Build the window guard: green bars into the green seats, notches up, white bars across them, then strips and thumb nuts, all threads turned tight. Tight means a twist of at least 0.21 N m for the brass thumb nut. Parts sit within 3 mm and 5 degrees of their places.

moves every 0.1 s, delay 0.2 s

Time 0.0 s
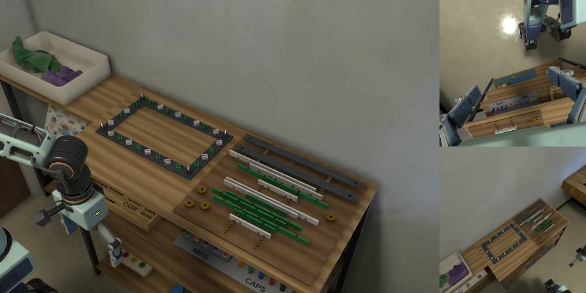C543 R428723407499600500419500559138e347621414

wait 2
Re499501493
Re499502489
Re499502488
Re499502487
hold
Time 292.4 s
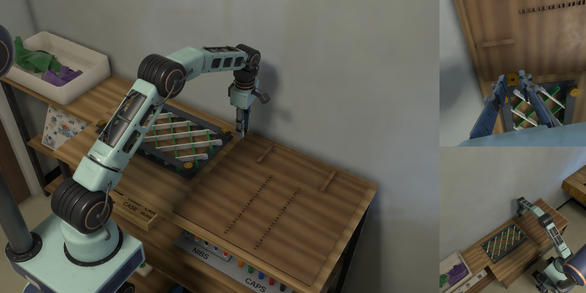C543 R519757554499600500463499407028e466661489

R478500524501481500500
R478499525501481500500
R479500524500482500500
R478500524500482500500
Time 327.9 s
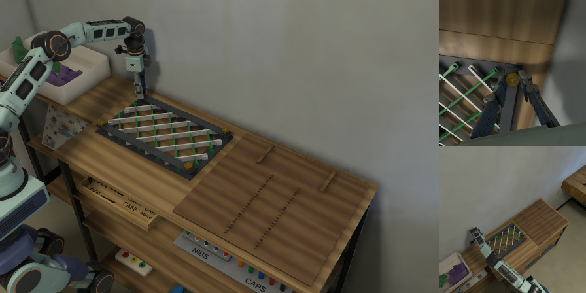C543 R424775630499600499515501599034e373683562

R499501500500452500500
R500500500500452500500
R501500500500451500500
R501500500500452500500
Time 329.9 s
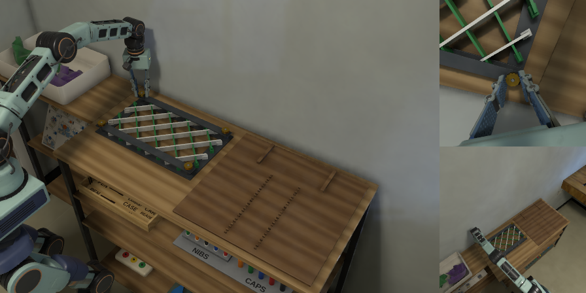C543 R424775630500600500402500519028e378682559

R498500500500528501500
R498500500500526500500
R498500500500527501500
R498500500500527501500
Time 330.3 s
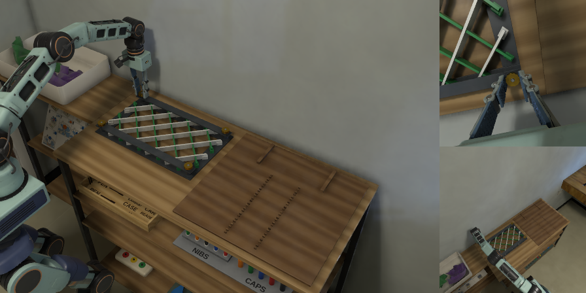C543 R424775630500600499421500562028e376682560

R498500500500526501500
R498500500500526500500
R497500500500526500500
R497500500500526501500
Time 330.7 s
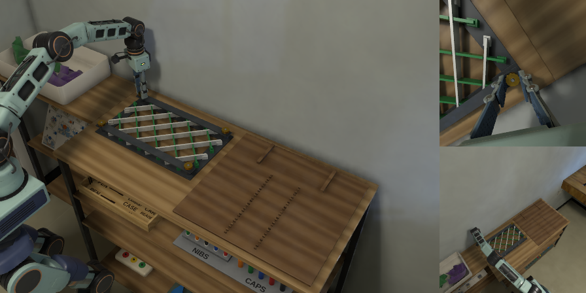C543 R424775630500600499452501587028e375683561

R498500500500527501500
R498500500500527501500
R497500500500526500500
R497500500500526500500
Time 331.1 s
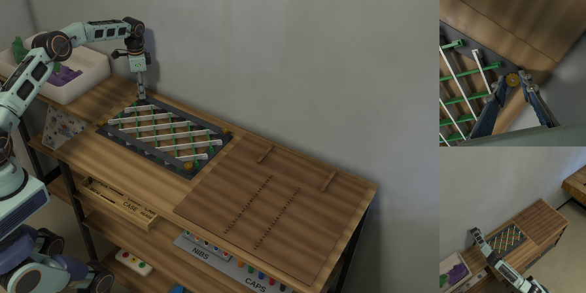C543 R424775630500600499490501600028e374684562

R497500500500527501500
R498500500500527501500
R499500500500525500500
R500500500500519500500
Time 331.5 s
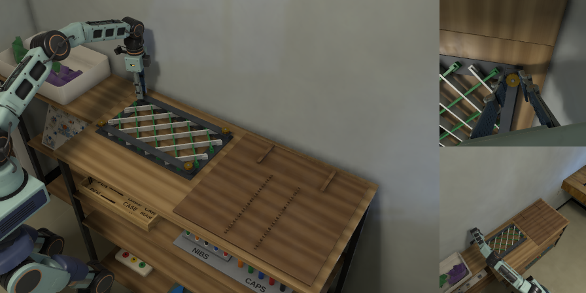C543 R424775630500600500529501596028e373684562

R500500500500514500500
R500500500500494500500
hold
hold
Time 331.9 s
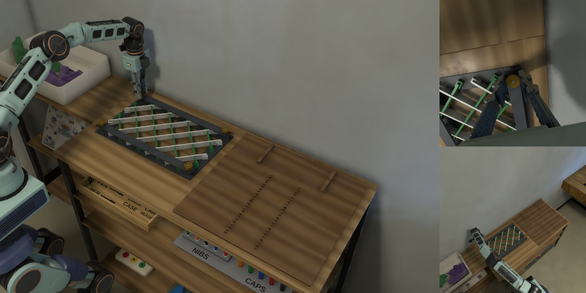C543 R424775631500600500550500587028e372684562

hold
hold
R500500500500499500512
hold
hold
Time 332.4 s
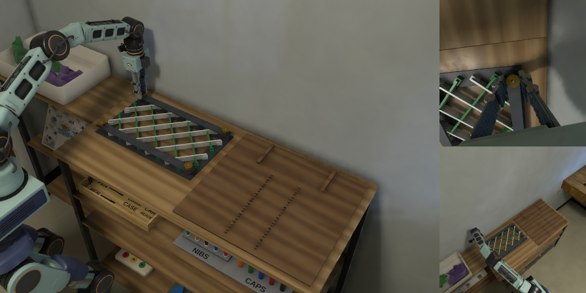C543 R424775630500600500543500590028e372684562

hold
R500498500
R500494500
R500485500
